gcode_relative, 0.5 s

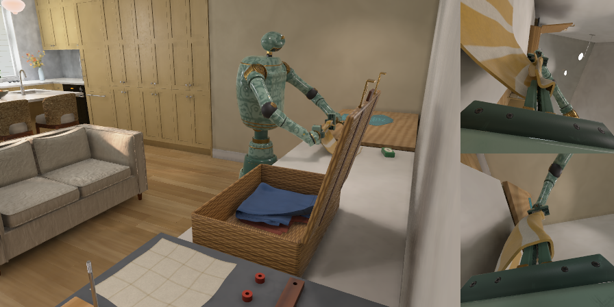R 458 -121 913, 0 100 -1, -4 1 100, 6. L 458 84 916, 1 -100 -1, -6 -1 100, 4. Base. Camera 940 -2135 1405, -47 83 -30, 87 49 -1

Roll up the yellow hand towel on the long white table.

T1 G91 G1 X0.3 Y-0.1 Z0.3 A-0.3 B38.1 C-0.4 S7.0
T2 G91 G1 X-0.6 Y0.0 Z0.1 A-0.2 B38.4 C0.6 S0.0
